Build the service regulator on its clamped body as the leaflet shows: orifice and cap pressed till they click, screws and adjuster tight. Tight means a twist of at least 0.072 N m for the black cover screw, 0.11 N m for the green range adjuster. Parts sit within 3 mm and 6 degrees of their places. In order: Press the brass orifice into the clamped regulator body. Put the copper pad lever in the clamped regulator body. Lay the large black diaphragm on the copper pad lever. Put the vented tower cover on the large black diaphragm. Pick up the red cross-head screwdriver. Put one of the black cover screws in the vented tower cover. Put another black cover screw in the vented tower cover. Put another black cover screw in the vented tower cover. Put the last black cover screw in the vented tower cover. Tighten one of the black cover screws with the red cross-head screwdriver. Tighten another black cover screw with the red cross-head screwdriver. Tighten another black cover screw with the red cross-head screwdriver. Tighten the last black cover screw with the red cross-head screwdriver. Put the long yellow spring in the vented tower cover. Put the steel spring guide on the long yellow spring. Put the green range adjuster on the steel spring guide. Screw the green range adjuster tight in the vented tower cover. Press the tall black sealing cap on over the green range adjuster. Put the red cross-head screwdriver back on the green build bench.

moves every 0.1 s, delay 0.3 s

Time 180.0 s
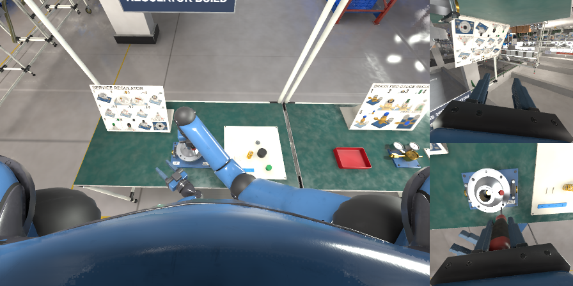C563 R477678334500600500600500508030e527641276 L436691315426497567435478427049e430649232

R500506500501541500500
R499506501500549499500
R499506501499551499500
R500506501500551500500
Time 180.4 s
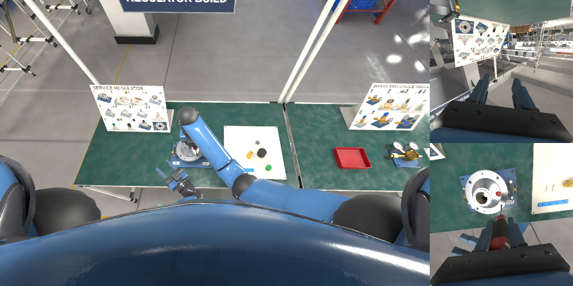C563 R477679335499600500599501486030e527641276 L435691316426497567435478427049e430649233

R501506501500551500500
R501506501500552500500
R500506501500552500500
R500505501499551500500
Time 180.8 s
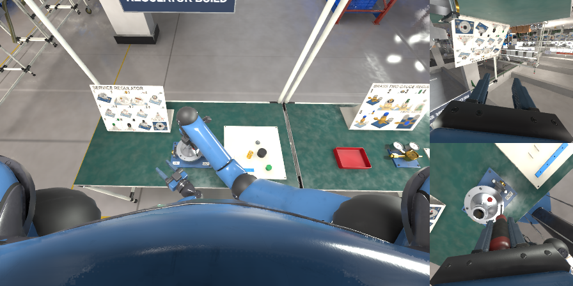C563 R476679335500600500562500421030e526641276 L436691316426497567435478427049e430649232

R500505501499551500500
R501505501499551500500
R501505500499551500500
R501505500499551500500
